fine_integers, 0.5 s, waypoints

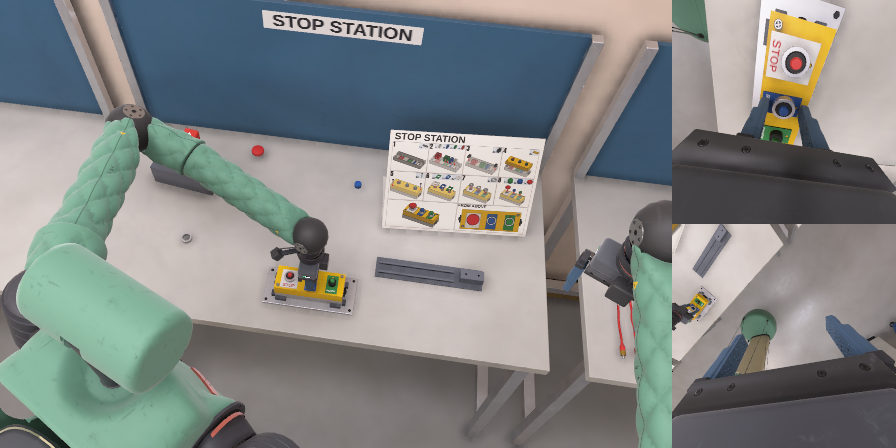R 605 -533 648, 0 0 -100, 0 -100 0, 110. L 594 60 81, 0 0 -100, 89 46 0, 42. Base. Camera 1 -429 1525, 45 31 -84, 59 -80 2
60456,-53281,64759,-31403,6,30,11000,59408,5973,8114,16267,26869,-28,4173,0,0,0

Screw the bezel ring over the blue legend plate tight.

60473,-53278,64770,-31405,5,19,11000,59352,6004,8132,-72,31432,-46,4173,-2,1,2
